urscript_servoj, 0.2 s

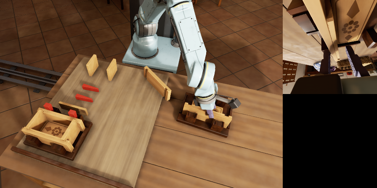R joints -28 35 6 89 11 49 101, 542 373 82, 5 42 -91, -99 13 0, 34. Torso joints 327. Camera 987 227 689, -60 -16 -78, -26 97 0
servoj([-0.4909, 0.6180, 0.0983, 1.5533, 0.1978, 0.8512, 1.7571])
rq_move(133)
set_torso([0.327])

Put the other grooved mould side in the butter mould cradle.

servoj([-0.4999, 0.5663, 0.0767, 1.5362, 0.1671, 0.9234, 1.7763])
